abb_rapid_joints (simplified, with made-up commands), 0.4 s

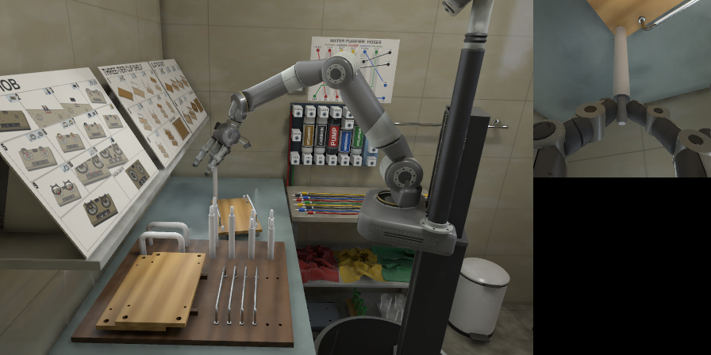R joints -14 30 -23 88 10 45 -115, 771 -16 209, 44 2 -90, 5 100 4, 5, tips 0 -16 175, 30 95 176, 0 13 178, -30 96 176. Torso joints 694. Camera 68 1226 647, 34 -88 -33, -93 -37 3
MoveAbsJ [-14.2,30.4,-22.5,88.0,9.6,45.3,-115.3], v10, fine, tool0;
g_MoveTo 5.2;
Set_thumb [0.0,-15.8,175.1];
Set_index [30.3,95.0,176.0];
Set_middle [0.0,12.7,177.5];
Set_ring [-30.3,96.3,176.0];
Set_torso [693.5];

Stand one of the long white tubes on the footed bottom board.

MoveAbsJ [-14.0,30.6,-22.1,88.6,10.2,44.3,-115.4], v20, fine, tool0;
g_MoveTo 0.0;
Set_thumb [0.0,-7.4,171.6];
Set_index [30.3,94.9,176.0];
Set_middle [0.0,-2.1,171.7];
Set_ring [-30.3,95.9,176.1];
